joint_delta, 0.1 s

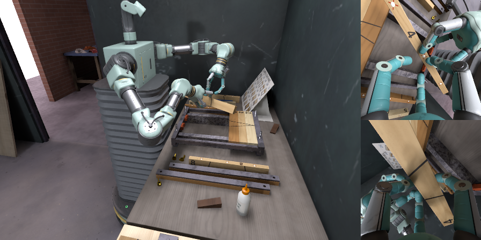R joints 47 41 -55 136 -152 67 64, 449 0 234, 44 75 -50, -87 22 -44, 38, tips 0 -22 143, 36 20 147, -17 4 142. L joints 92 30 -87 93 -88 91 -86, 469 36 264, -27 -47 -84, -42 -73 54, 44, tips 0 30 147, 26 -15 146, -26 -15 147. Torso joints 433. Base. Camera 552 -1050 663, -21 85 -48, 97 22 -3

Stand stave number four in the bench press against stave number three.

R503496498495499502499485t500506497i473483490m514505496 L499501499494501502491501t500500500i500500500m500500500 B499499498
